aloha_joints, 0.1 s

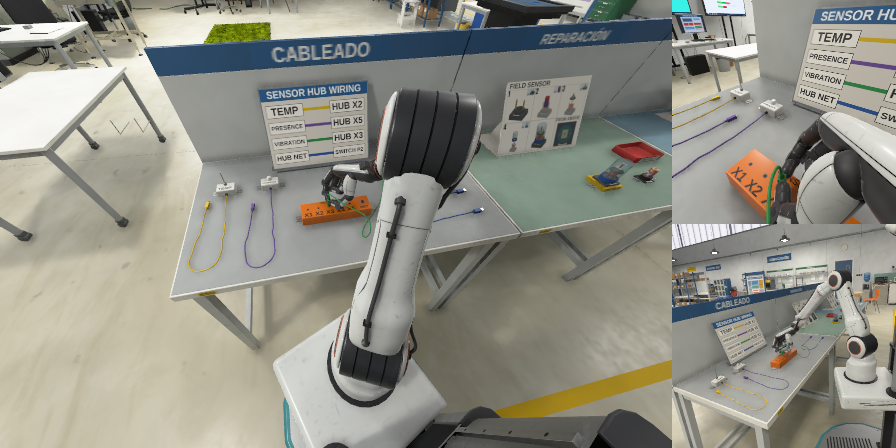R joints 48 18 114 -101 -71 126, 513 -192 57, 0 57 -82, 100 0 0, 0, tips 24 53 154, 26 81 157, 9 64 89, -14 61 79, -31 59 72. Torso joints 447. Base. Camera 5 113 659, 53 -35 -77, -55 -84 0
[0.839, 0.320, 1.995, -1.755, -1.242, 2.193, 0.00, 0.024, 0.053, 0.154, 0.026, 0.081, 0.157, 0.009, 0.064, 0.089, -0.014, 0.061, 0.079, -0.031, 0.059, 0.072, 0.447, 0.000, 0.000, 0.000]

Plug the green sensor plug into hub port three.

[0.839, 0.326, 1.997, -1.754, -1.237, 2.185, 0.00, 0.025, 0.062, 0.150, 0.027, 0.072, 0.153, 0.009, 0.064, 0.089, -0.014, 0.060, 0.080, -0.030, 0.059, 0.073, 0.447, 0.000, 0.000, 0.000]
